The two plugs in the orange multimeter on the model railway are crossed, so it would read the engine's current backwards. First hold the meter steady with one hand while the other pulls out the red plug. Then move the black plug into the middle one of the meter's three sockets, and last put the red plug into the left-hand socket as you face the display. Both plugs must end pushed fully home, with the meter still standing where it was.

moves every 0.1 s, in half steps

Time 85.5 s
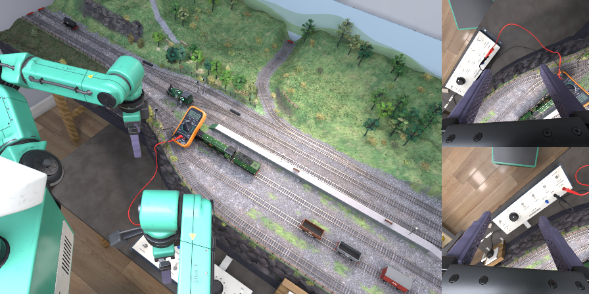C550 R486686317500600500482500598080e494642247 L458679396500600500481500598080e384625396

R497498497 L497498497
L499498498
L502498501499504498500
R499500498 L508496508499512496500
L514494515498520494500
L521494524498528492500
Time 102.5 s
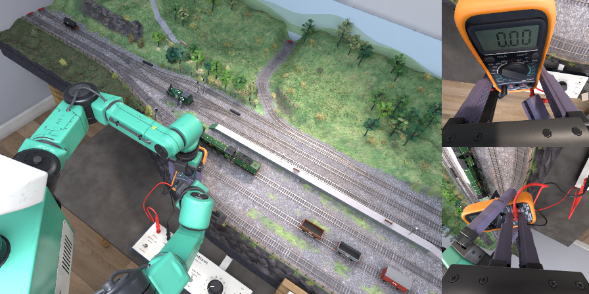C550 R495701378488570571439551439008e480620274 L493710385500600500594500466069e423658410

hold
hold
R496498499500500500500
R496498499
hold
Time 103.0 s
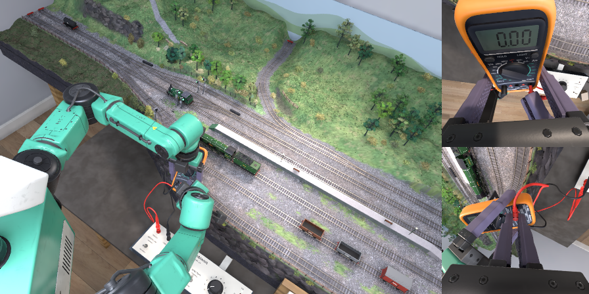C550 R495701378488570570440551439008e481621275 L493710385500600500594500466069e423658410

hold
R499500498
R498504501502498499500
R499506502
R499506502
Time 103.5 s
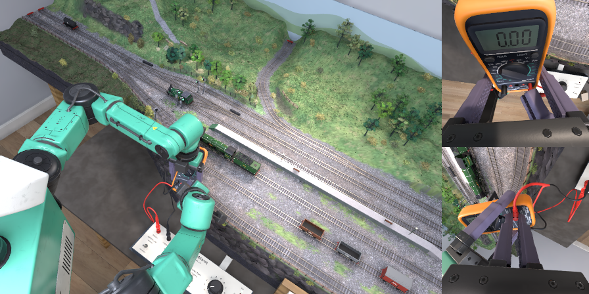C550 R495702378487570571440552439008e481622275 L493710385500600500594500467069e423658410

R501508504
R502512506
hold
hold
hold
R499498496
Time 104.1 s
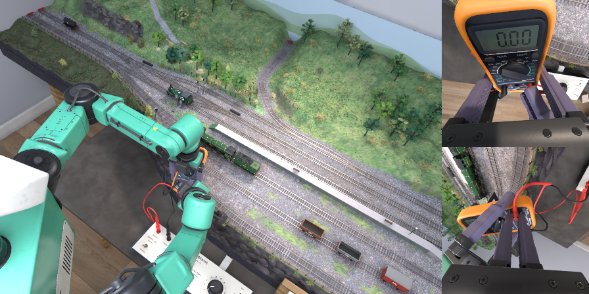C550 R495704379487569571440551439008e482624276 L493711385500600501594500467069e423658410

R497494495499502498510
R497494495500502500505
hold
hold
hold
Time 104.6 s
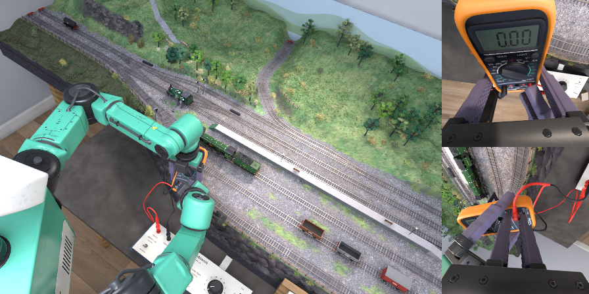C550 R495703379488570571440551439013e482623275 L493710385500600500594500466069e423658410

hold
R499496496
R496486491
R492478486501504502500
R488478487505522513500
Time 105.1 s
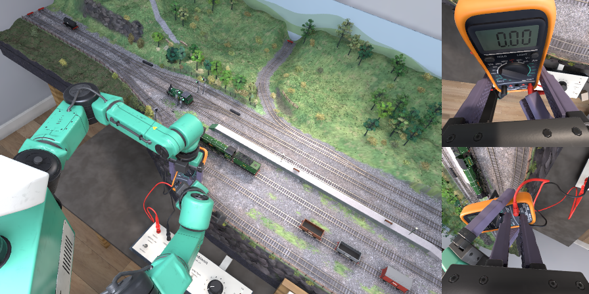C550 R494700378489569572437551441013e481621274 L493710385500600500594500466069e423658410

R484484494511542526500
R480490501515562540500
R480496503515574548500e563634434
R486496502518582551500e539644461
R487494505520584551500e515632494
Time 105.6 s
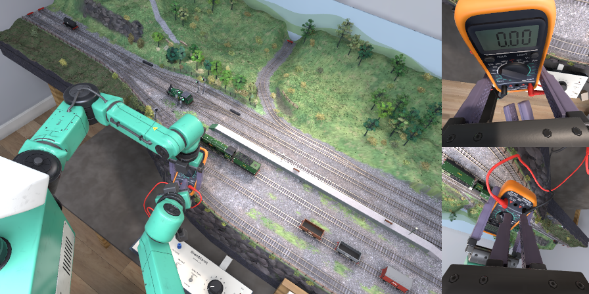C550 R490699378512559580402521500013e494645259 L493710385500600500594500466069e423658410

R484494508520584551500
R481496507519580549500
R482498503515570542500
R486498502513554532500
R492498500509532518500
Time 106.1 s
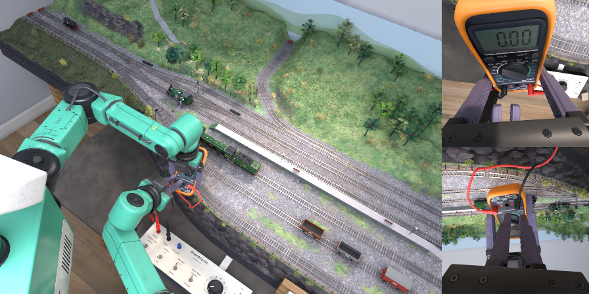C550 R487699380538558572420482557013e491667267 L493710385500600500594500466069e423657410

Re497504511
hold
hold
R496498499
hold
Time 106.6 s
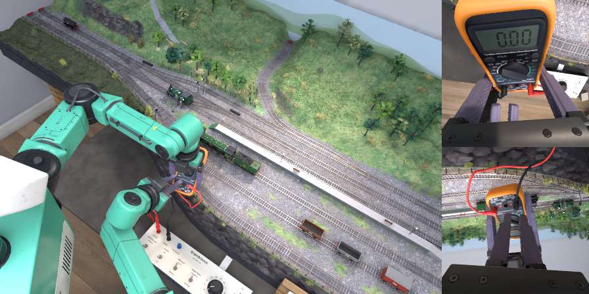C550 R487698380539558572421480558013e490668268 L493710385500600500594500466069e423658410

R496504501
R499510504
R500516508498498499500
R503520510
R502516508500500500500
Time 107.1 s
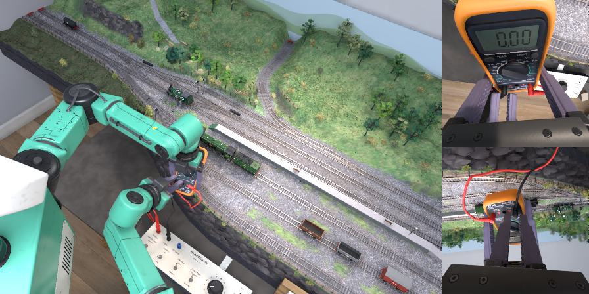C550 R487702382539558571421482558013e489669270 L493710385500600500594500466069e423658410

R499510504
R498504501
hold
hold
R499498498500500500487
hold
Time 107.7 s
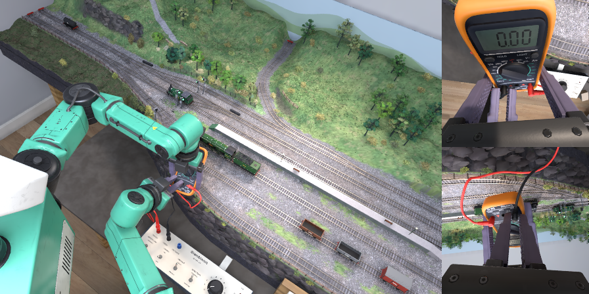C550 R487704383539558571421481558008e489670271 L493710385500600500594500466069e423658410

hold
hold
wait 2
R497492495
R494488493
R493482489
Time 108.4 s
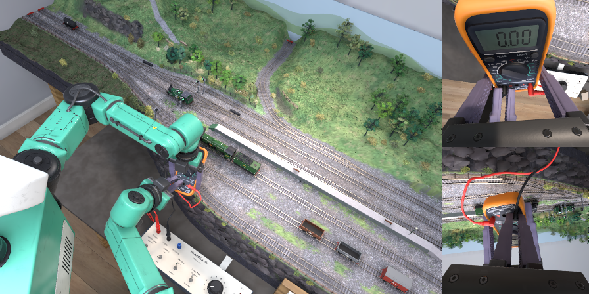C550 R487703383539559571421481559008e489669270 L493710385500600500594500466069e423658410

R492476486501498498500
R493472483500490494500
R495474483496480486500e514472476
R503488487491458473500e519460462
R508496490485436460500e520444458
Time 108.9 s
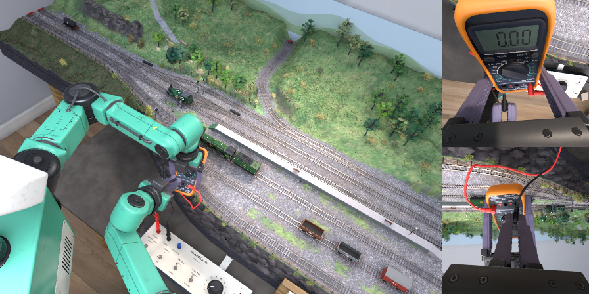C550 R487699380533557575411492545008e492664265 L493710385500600500594500466069e423658410

R510498491483424453500e516430461
R510498491483422453500e509412471
R509502494485430458500
R510506497487444466500
R506508500492468479500
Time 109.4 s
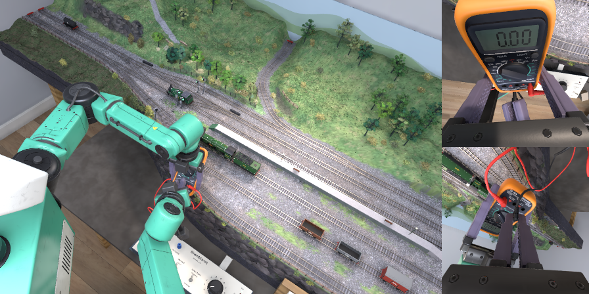C550 R489700379505560580407531483008e494644260 L493710385500600500594500467069e422657410

R504508501498488492500
hold
hold
R499498496499500498500
hold
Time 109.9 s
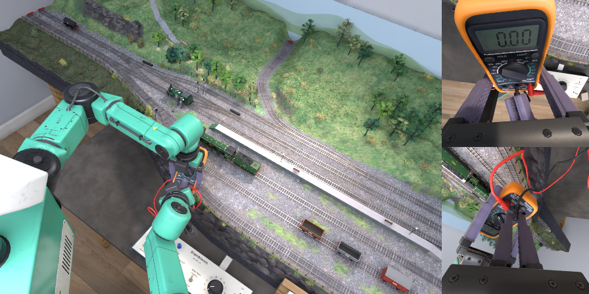C550 R490701380503561579409534477008e493642261 L493710385500600500594500466069e423657410

hold
R499500498
R499504498498500501500
R500506500
R501508502
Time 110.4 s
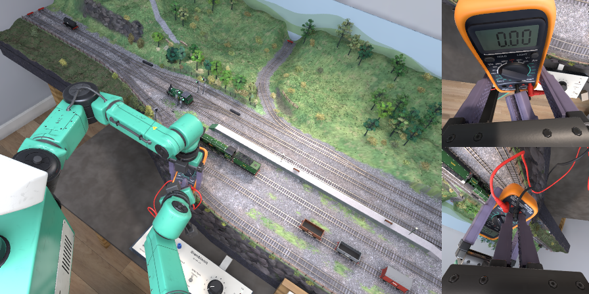C550 R491702380503562579409534477008e493642262 L493710385500600500594500467069e423657410

R501510504
R501510504
R502514506
R502516508
R504516507
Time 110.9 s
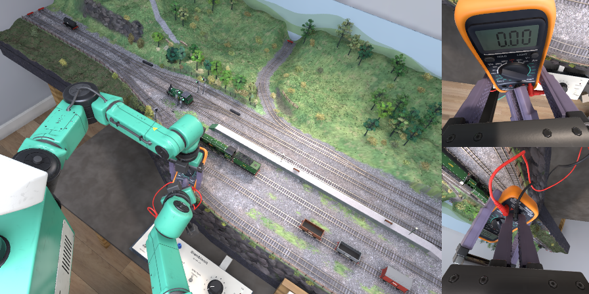C550 R491704382503561579409534476008e493644264 L493711386500600501594500467069e422657410

hold
R499500496
R497492490
R498492492
hold
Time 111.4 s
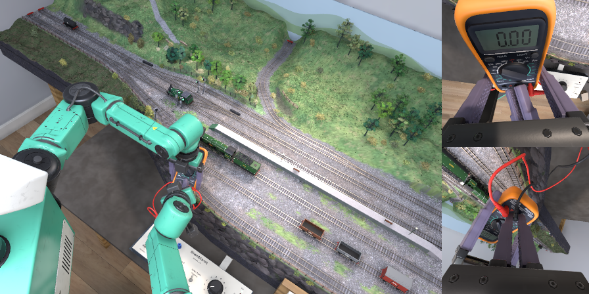C550 R491704381503562579409534477008e493644263 L493710385500600500594500467069e423657410

hold
R498498499
hold
hold
R497498497502500499510
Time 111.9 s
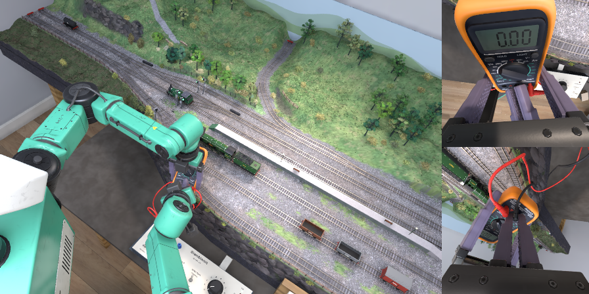C550 R491704382503562579409534477008e493644264 L493710385500600500594500466069e423657410

R497498497502500499505
hold
hold
R499496496
R496488491
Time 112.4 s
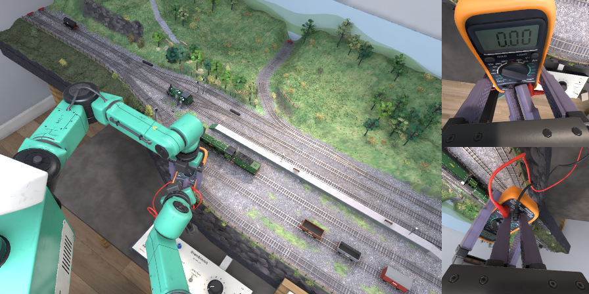C550 R491704381503561579409534477013e493644263 L493710385500600500594500466069e423657410

R494480485499496498500
R497476480496488493500
R501478479493474483500
R508488481490450470500
R521496484487436460500e416382582
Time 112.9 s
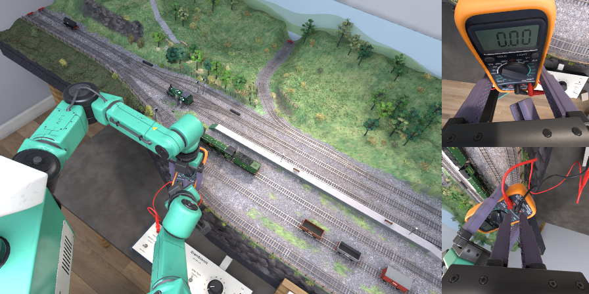C550 R492700377493566575426547452013e488628265 L493710385500600500594500466069e423657410

R526494487488440462500e427428575
R515496486488452470500e459476548
R507500488492474484500e485496522
R502500491e496502509
R497498495500498500500e501504504
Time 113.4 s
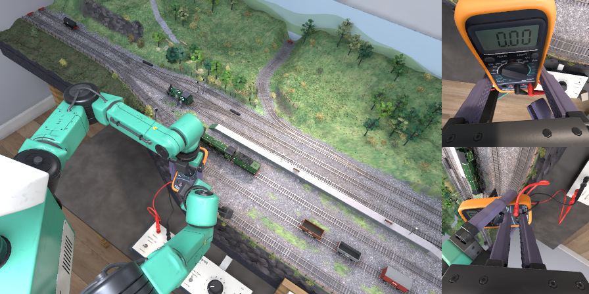C550 R496699375485573567451554431013e478618276 L493710385500600500594500466069e423658410

hold
hold
hold
hold
hold
R498498499
